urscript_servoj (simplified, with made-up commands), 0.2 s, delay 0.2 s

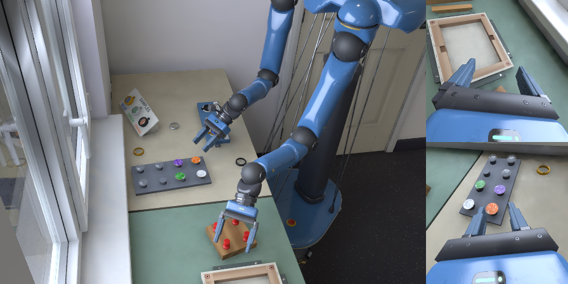R joints -37 4 104 -23 -55 -154, 558 56 78, 80 21 -56, 25 -97 0, 49. L joints 24 27 80 -20 -57 -156, 671 551 119, 56 57 -60, 71 -71 0, 90. Torso joints 641. Base. Camera 1111 1255 1238, -34 -67 -65, -91 42 4
right: servoj([-0.6453, 0.0623, 1.8079, -0.3950, -0.9679, -2.6867])
right: rq_move(122)
left: servoj([0.4225, 0.4638, 1.4014, -0.3444, -1.0025, -2.7233])
left: rq_move(11)
set_torso([0.641])
set_base([0.000, 0.000, 0.0000])

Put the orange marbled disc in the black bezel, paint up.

right: servoj([-0.6238, 0.1257, 1.7346, -0.3147, -0.9409, -2.7689])
set_base([0.000, 0.000, 0.0001])
